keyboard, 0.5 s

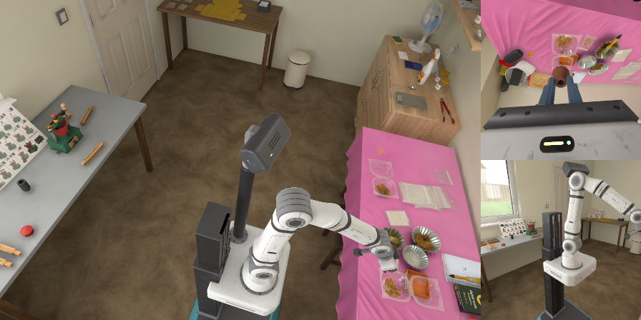R 656 1111 442, 55 83 -1, 2 0 100, 21. Base. Camera 1441, 6 77 64, 100 -7 0

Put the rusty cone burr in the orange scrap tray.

> f1 s1 x21 B 73 1 4.9
